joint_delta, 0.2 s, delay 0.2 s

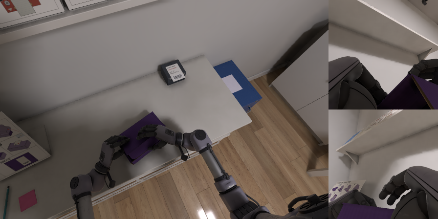R joints -12 0 101 96 -58 -62, 403 -17 953, 19 87 -45, 64 24 73, 69, tips 13 2 124, 24 86 125, 5 86 125, -14 86 122, -36 86 109. L joints -2 7 80 120 -60 -84, 450 55 933, 30 -89 -33, -54 12 -83, 2, tips 17 -31 123, 21 -49 125, 5 -48 125, -11 -47 120, -29 -52 108. Torso joints 651. Base. Camera 215 -26 1662, 38 -18 -91, -42 -91 0

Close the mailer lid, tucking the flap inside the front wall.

R490533525540457524473t506526498i500501500r500500499l500500500 L496498499493498504498t504469486i499517493m500514492r500502499l499500500 B500500500
